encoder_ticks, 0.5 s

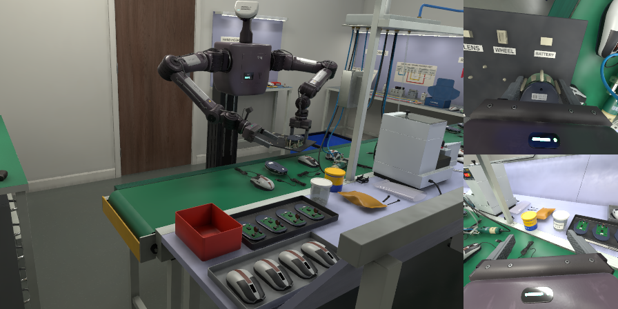R joints 82 75 -126 112 24 -5 -106, 560 -231 201, 82 48 -31, 51 -86 0, 110. L joints 83 54 -109 124 -71 -17 88, 339 191 94, 0 0 -100, 94 35 0, 71. Torso joints 778. Base. Camera 1664 -1309 642, -75 58 -32, 60 80 6
2980,2905,618,3319,2318,1986,840,110,2988,2659,812,3458,1237,1851,3054,71,778,0,0,2048

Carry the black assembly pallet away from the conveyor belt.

2851,2866,653,3430,2368,1892,711,98,3006,2852,784,3448,1268,1884,2680,61,778,0,0,2048
